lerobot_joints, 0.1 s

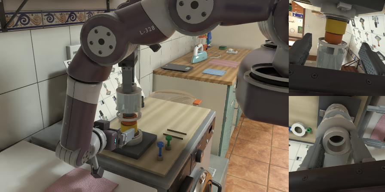R joints -23 43 16 80 -1 40 1, 490 -10 1082, 0 -1 -100, -38 92 -1, 51. L joints 15 86 14 67 -101 -77 14, 482 82 962, 13 -96 -26, 99 14 -1, 94. Torso joints 903. Base. Camera 86 666 1339, 43 -83 -35, -89 -46 2
{"right_j1.pos": -22.8, "right_j2.pos": 43.3, "right_j3.pos": 16.4, "right_j4.pos": 80.3, "right_j5.pos": -0.7, "right_j6.pos": 40.3, "right_j7.pos": 0.7, "right_grip.pos": 54, "left_j1.pos": 15.2, "left_j2.pos": 85.9, "left_j3.pos": 13.8, "left_j4.pos": 66.9, "left_j5.pos": -100.7, "left_j6.pos": -77.2, "left_j7.pos": 13.8, "left_grip.pos": 100, "t1.pos": 902.7, "forward.pos": 0.0, "left.pos": 0.0, "turn_left.pos": 0.0}

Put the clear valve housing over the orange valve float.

{"right_j1.pos": -22.8, "right_j2.pos": 44.3, "right_j3.pos": 17.0, "right_j4.pos": 80.0, "right_j5.pos": -0.6, "right_j6.pos": 38.9, "right_j7.pos": 0.7, "right_grip.pos": 44, "left_j1.pos": 15.2, "left_j2.pos": 85.9, "left_j3.pos": 13.8, "left_j4.pos": 66.9, "left_j5.pos": -100.7, "left_j6.pos": -77.2, "left_j7.pos": 13.8, "left_grip.pos": 100, "t1.pos": 902.7, "forward.pos": 0.1, "left.pos": 0.1, "turn_left.pos": 0.0}
